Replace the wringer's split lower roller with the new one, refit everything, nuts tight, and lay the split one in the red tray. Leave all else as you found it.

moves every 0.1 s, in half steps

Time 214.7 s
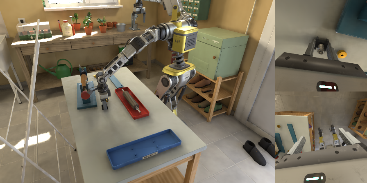C531 R504580693500600500577500564110e574537705 L445679498500600500473500596036e498580520

L500500500500500500464
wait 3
L500490500
L500474500
L500448500
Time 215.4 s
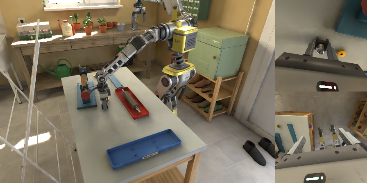C531 R504580693500600500577500564110e574537705 L445676498500600500473500596036e499578520

L498426501
L496412501
L491406504
L486404505
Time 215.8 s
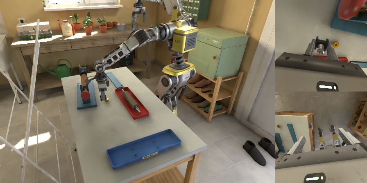C531 R504580693500600500577500564110e574537705 L444658499500600500473500596036e504568519

L480406507
L474410508
L466412511
L454418515
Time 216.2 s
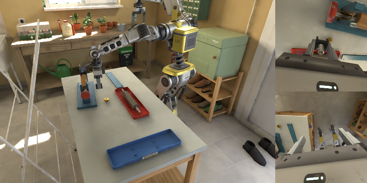C531 R504580693500600500577500564110e574537705 L438637501500600500473500596036e504561520

L442426519
L430444522
L422464525
L422492525
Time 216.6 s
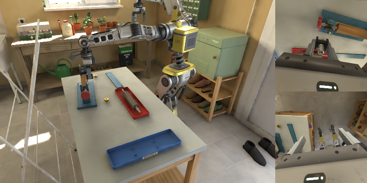C531 R504580693500600500577500564110e574537705 L424625505500600500473500596036e492562526

L433516523
L457526516
L482524505
L496512501
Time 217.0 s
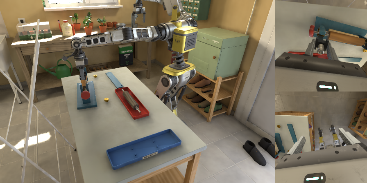C531 R503580693500600500577500564110e574537705 L414629509500600500473500596036e482568532

hold
L500500500
hold
L500500500
L500510500
